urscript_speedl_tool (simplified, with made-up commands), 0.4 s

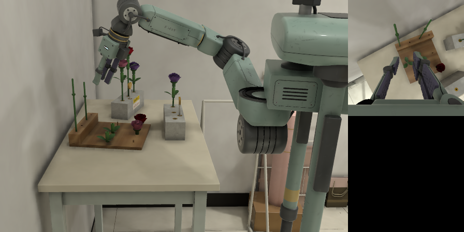R -228 290 1219, -40 89 21, 44 -1 90, 34. Base. Camera 531, 1 32 95, 100 -2 0

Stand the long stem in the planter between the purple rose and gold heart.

speedl(in_tool([0.074, -0.066, 0.071, -0.02, -0.01, 0.02]), a=5)
rq_move(202)
set_base([0.000, 0.000, 0.000])
